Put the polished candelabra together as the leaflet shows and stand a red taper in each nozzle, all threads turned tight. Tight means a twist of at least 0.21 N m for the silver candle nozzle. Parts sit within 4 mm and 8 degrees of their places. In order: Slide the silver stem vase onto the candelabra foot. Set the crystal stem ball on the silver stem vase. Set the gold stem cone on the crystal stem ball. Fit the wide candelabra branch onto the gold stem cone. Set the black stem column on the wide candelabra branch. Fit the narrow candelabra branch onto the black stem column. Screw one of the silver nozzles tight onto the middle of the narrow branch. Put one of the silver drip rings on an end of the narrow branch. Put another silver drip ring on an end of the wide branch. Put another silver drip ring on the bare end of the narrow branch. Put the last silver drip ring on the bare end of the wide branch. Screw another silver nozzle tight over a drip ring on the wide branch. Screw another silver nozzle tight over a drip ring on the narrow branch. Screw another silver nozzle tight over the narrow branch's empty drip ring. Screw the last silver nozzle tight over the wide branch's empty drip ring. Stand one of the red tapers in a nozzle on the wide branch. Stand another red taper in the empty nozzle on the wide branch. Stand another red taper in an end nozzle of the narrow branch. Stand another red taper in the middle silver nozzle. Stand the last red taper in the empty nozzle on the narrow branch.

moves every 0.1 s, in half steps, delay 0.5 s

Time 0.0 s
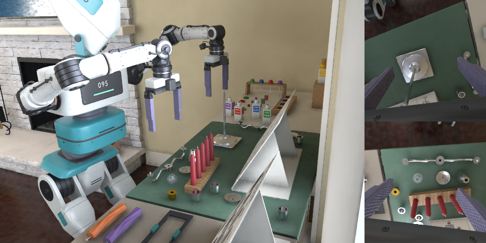C519 R481610545500600500560500580128e418552506 L534609645500600500560500580128e482548699

hold
R500496500 L500496500
R500486500e500486500 L500486500e500486500
R500470500e500470500 L500470500e500470500
R500458500e500460500 L500458500e500460500
R500450500e500456502 L500450500e500454498
R500452500e500456502 L500452500e500454498
R500458500e500458500 L500458500e500458500
R500460500e500458500 L500460500e500460500
R500460500e500460500 L500460500e500460500
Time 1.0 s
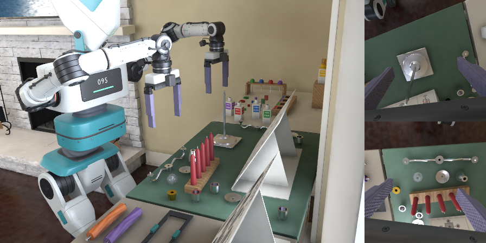C519 R481605545500600500560500580128e418549506 L534604645500600500560500580128e482545699

R500462500e500460500 L500462500e500460500
R500462500e500460500 L500462500e500460500
R500460500e500460500 L500460500e500460500
R500460500e500460500 L500460500e500460500
R500464500e500462498 L500464500e500462502
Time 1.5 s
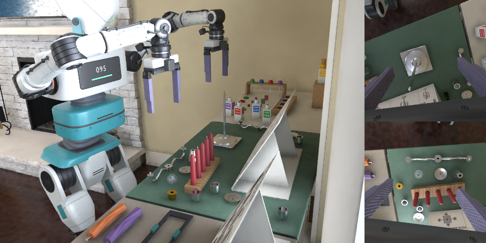C519 R481592545500600500560500580128e418537506 L534591645500600500560500580128e482533699

R500474500e499466496 L500474500e503466504
R500488500 L500488500
hold
hold
hold
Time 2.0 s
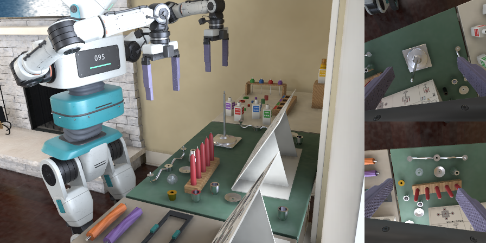C519 R481581545500600500560500580128e418526506 L534580645500600500560500580128e482521699

hold
hold
L502500500
L504500497500502498500
L509498495499502494500
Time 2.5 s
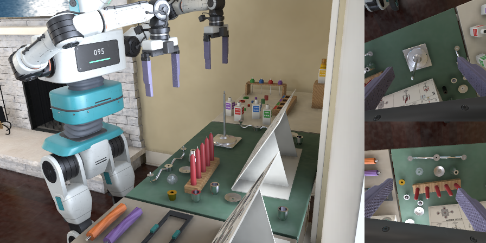C519 R481578545500600500560500580128e418521506 L534578645500600500560500580128e482517699

L513498492499504490500
L518496487496506488500e496496501
L524496482496506484500e494494501
L527492480495508482500e494494501
L531490477495510479500e494496503
L534488471494512475500e492496503
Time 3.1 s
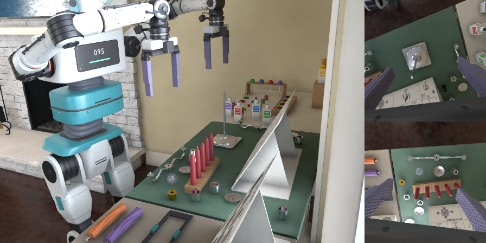C519 R481578545500600500560500580128e418521506 L535578644502600499561499579128e482517699

L538484466492514473500e492496503
L539476462492518471500e493496505
L540470456491520467500e491494505
L537464448491522465500e488494504
L532456441491526463500e489496506
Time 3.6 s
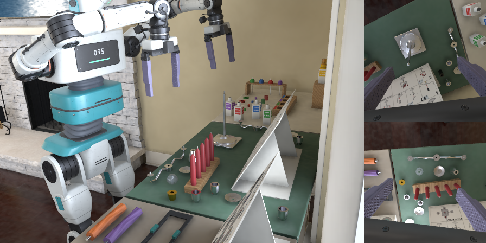C519 R481578545500600500560500580128e418521506 L541576639517598495566492575128e481516699

L527448435490530459500e487496508
L522442430490532457500e487496508
L511436424490534457500e487496506
L502428419487538455500e485498508
L494424420487540451500e486502512
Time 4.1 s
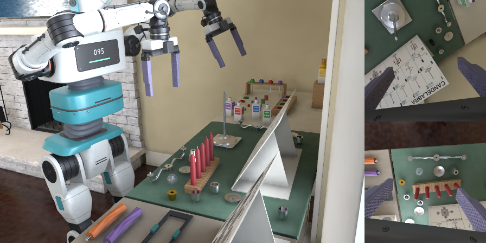C519 R481578545500600500560500580128e418521506 L552569628543589483574477564128e478514700

L491420426487540449500e490512516
L495416438486540447500e497524519
L504418455486536445500e503538522
L510426472486532445500e507548523
L512440484488530447500e513558522
